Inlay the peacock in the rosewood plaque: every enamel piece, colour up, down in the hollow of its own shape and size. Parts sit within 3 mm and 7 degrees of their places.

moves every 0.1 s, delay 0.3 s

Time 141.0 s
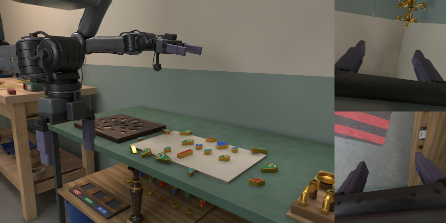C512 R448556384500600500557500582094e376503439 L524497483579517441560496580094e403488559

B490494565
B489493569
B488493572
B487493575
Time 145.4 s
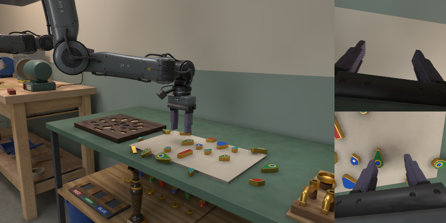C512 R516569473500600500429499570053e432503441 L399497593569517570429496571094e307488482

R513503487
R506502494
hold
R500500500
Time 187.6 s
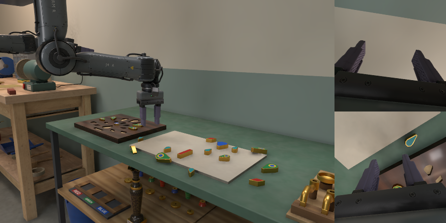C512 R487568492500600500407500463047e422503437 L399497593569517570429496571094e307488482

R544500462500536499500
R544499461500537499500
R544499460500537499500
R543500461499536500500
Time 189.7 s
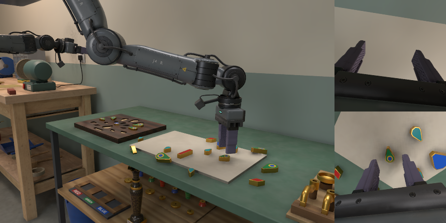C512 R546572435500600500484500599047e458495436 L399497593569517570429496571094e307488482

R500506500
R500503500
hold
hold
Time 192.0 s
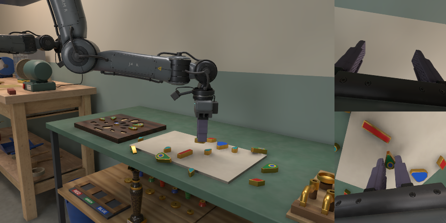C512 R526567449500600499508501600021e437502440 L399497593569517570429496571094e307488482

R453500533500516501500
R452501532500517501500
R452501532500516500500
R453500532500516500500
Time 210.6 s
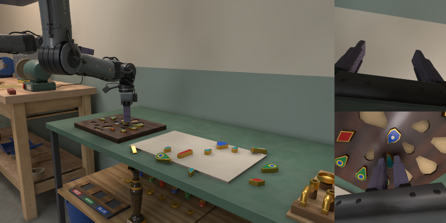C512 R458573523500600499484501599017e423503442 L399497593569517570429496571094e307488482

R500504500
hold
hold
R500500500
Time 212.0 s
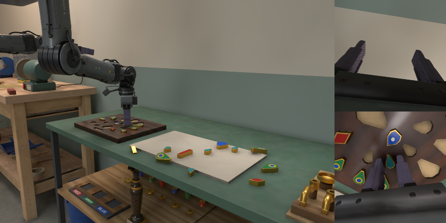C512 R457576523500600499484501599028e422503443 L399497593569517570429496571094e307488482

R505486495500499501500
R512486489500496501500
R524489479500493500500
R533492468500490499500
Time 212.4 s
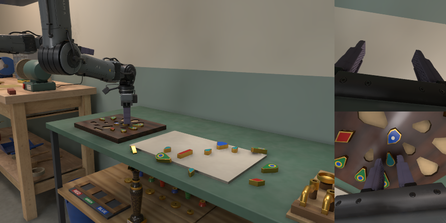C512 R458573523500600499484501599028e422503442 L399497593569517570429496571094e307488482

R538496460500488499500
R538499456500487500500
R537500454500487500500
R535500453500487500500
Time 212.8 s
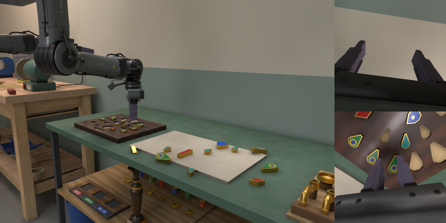C512 R469567511500600500471500596028e421503435 L399497593569517570429496571094e307488482

R533500452500488500500
R531501450500488500500
R529501448499487499500
R526502448499487499500
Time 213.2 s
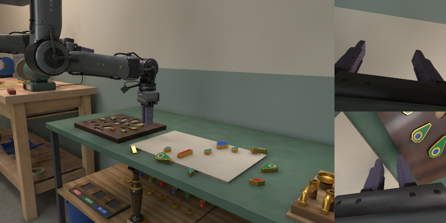C512 R484567493500600500455500589028e416503433 L399497593569517570429496571094e307488482

R522504451500488500500
R518505457500490500500
R512505466499493500500
R508504476499495500500
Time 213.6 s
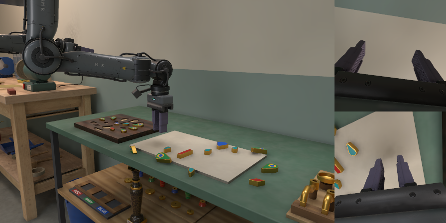C512 R496568470500600500438500578028e414502434 L399497593569517570429496571094e307488482

R505503487
R502502495500499499500
R501501498
hold
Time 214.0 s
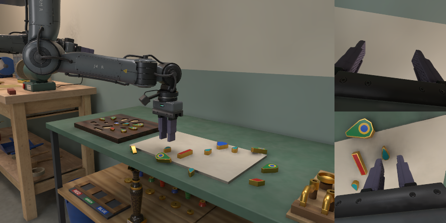C512 R502570454499600500429500570028e415503436 L399497593569517570429496571094e307488482

hold
hold
R499504500
R499509500500500501500
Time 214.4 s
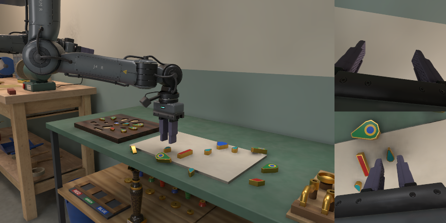C512 R502571453500600500428500570028e415503436 L399497593569517570429496571094e307488482

R500512500
R500513501
R500510500
R499507499
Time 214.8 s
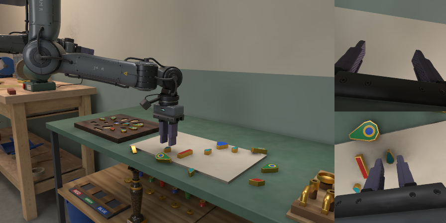C512 R502573453499600500428500570028e415503435 L399497593569517570429496571094e307488482

R500503500
hold
hold
R500500500500500500472
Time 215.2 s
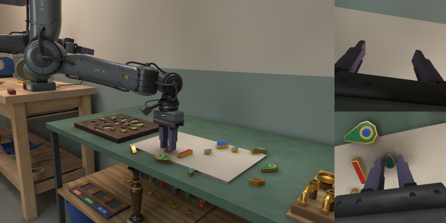C512 R502577453499600500428500570028e416503434 L399497593569517570429496571094e307488482

hold
hold
hold
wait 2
R500499500
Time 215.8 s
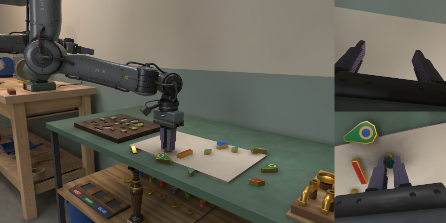C512 R502577453499600500428500570017e416503434 L399497593569517570429496571094e307488482

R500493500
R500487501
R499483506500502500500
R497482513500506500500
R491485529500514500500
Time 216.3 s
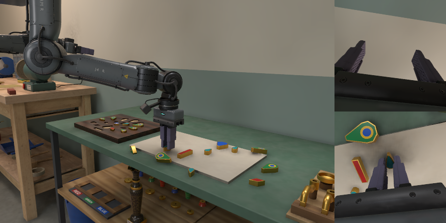C512 R502575453500600500428500570017e416503435 L399497593569517570429496571094e307488482

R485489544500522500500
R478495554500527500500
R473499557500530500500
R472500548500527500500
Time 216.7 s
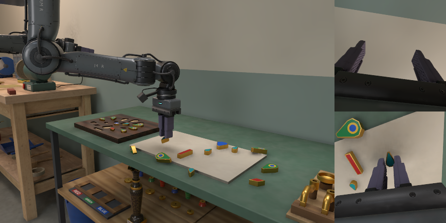C512 R499568462500600500440500580018e414503436 L399497593569517570429496571094e307488482

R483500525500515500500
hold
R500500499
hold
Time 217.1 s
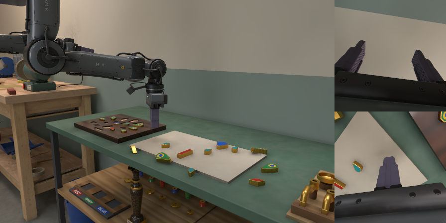C512 R489567484500600499476501597000e415502433 L399497593569517570429496571094e307488482

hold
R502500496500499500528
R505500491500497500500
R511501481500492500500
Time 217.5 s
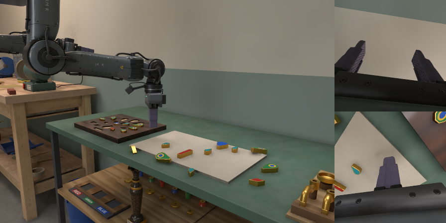C512 R488567485500600499478501597000e415502432 L399497593569517570429496571094e307488482

R517502472500489500500
R520504467501487500500
R520505467501487500500
R516506473500489500500
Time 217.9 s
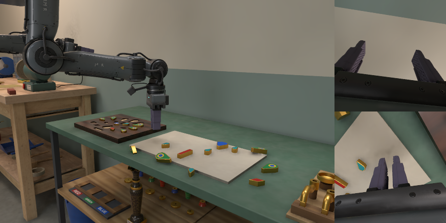C512 R492568478500600499470501595022e414502433 L399497593569517570429496571094e307488482

R512505480500492500500
R507504488500496500500
R503503495500498500500
hold
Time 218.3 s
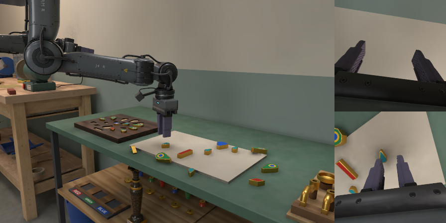C512 R499570465500600500453499588028e414503436 L399497593569517570429496571094e307488482

hold
hold
R501504499
R501509499499500499500
R501511499
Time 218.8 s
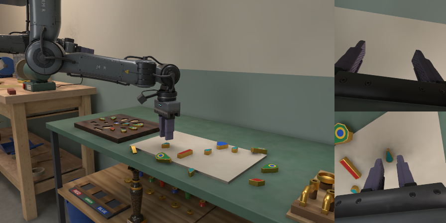C512 R501571463499600501450499587028e415503437 L399497593569517570429496571094e307488482

R500512499
R500510500
R500506501
R500503500
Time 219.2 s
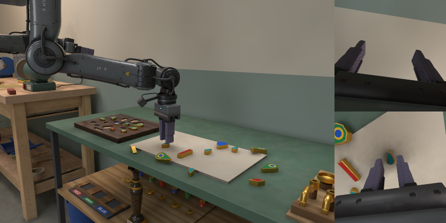C512 R501574462500600500450500587028e416503435 L399497593569517570429496571094e307488482

R500501500
hold
hold
R500500500500500500472
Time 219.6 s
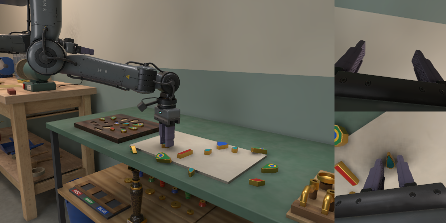C512 R501577463500600500450500587028e417503435 L399497593569517570429496571094e307488482

hold
hold
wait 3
R500496500
R500490500
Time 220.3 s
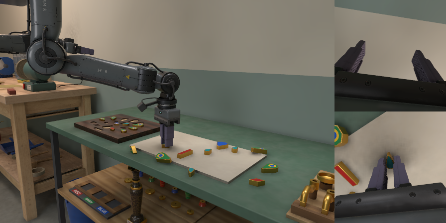C512 R501578463500600500450500587017e417503435 L399497593569517570429496571094e307488482

R499485502500501500500
R498482507500503500500
R492483518500508500500
R485487531500514500500
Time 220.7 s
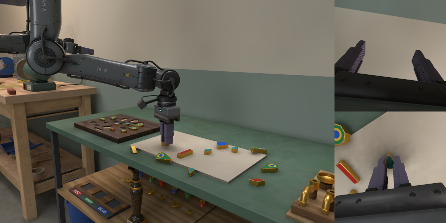C512 R501575463500600500451500587017e416503435 L399497593569517570429496571094e307488482

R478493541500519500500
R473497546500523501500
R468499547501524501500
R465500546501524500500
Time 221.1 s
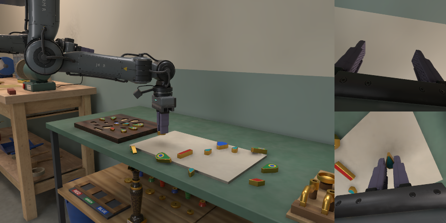C512 R496568473501600500466501594017e415503435 L399497593569517570429496571094e307488482

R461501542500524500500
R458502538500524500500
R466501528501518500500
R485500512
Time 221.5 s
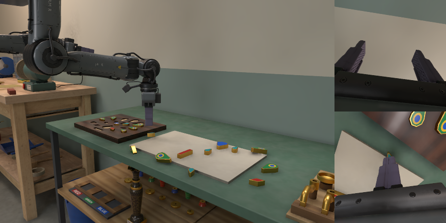C512 R482568494500600500502500600000e416503433 L399497593569517570429496571094e307488482

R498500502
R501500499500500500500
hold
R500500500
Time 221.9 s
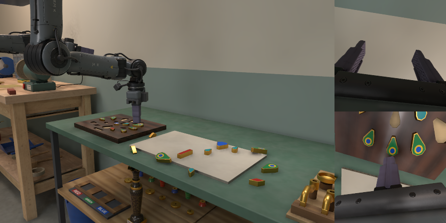C512 R471568503500600500523500597000e418503432 L399497593569517570429496571094e307488482

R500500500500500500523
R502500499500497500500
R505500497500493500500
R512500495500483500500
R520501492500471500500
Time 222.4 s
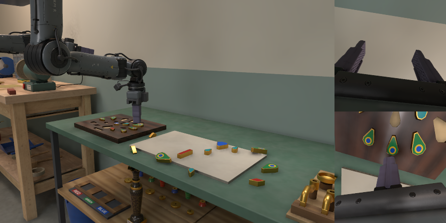C512 R471568503500600500523500597000e418503432 L399497593569517570429496571094e307488482

R525502490500466500500
R525503489500465500500
R520504491500470500500
R515504493500477500500
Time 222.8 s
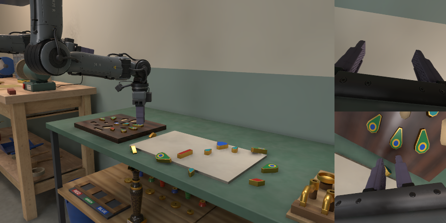C512 R476568501500600500496500600023e418503433 L399497593569517570429496571094e307488482

R510503496500486500500
R505502498500493500500
R502501499500497500500
hold
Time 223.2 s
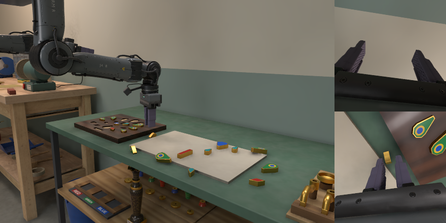C512 R485570497500600500452500588023e419503435 L399497593569517570429496571094e307488482

hold
R501505501500501500500
R501510500499502500500
R501513500
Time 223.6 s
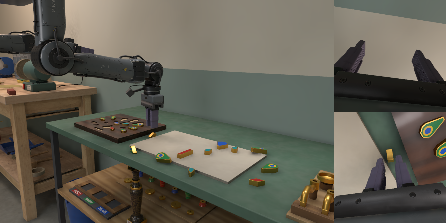C512 R486571496500600500446500584023e420503436 L399497593569517570429496571094e307488482

R501514500500501500500
R500511500
R500507500
hold
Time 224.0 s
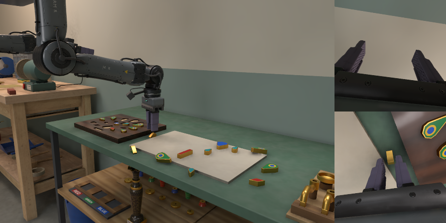C512 R487574496500600499448501585023e421503436 L399497593569517570429496571094e307488482

R500501500
hold
hold
R500500500500500500477
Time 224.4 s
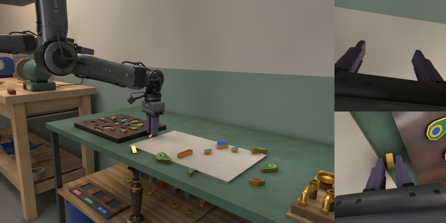C512 R487578496500600500448500586023e421503437 L399497593569517570429496571094e307488482

R500500500
hold
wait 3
R500499500
R500493500
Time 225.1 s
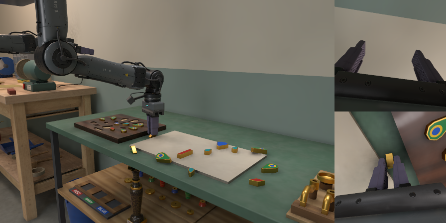C512 R487578496500600500448500586013e421503437 L399497593569517570429496571094e307488482

R500487500500501500500
R500483499500504498500
R501481496500508496500
R503484491502519492500
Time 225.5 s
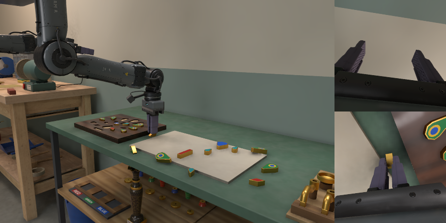C512 R487576496500600500448500586013e421503437 L399497593569517570429496571094e307488482

R503488486504530487500
R503494483506537484500
R504498481509540483500
R505499481512540483500
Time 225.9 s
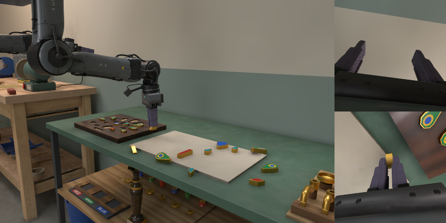C512 R488568494510600501469503595013e420503431 L399497593569517570429496571094e307488482

R504498481515540483500
R504498481518539482500
R504498481520537482500e468497498
R504499481522536483500e464495499
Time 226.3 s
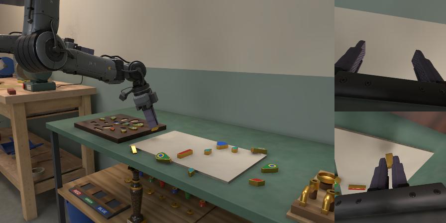C512 R489567485536593501529488595013e422499414 L399497593569517570429496571094e307488482

R504501481525534483500e464494501
R503503482526530484500e467493501
R502504484525526485500e474494502
R502505487521520488500
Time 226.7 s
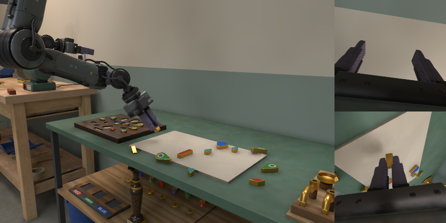C512 R491566477561580501565449556013e410498412 L399497593569517570429496571094e307488482

R502505492516514492500
R501505495509508495500
R500504498504503497500
R501505499502501499500
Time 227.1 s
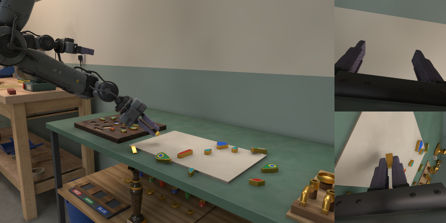C512 R492568470576565502564424510013e398495413 L399497593569517570429496571094e307488482

R501506499
R500507500
R499509500
R500508500
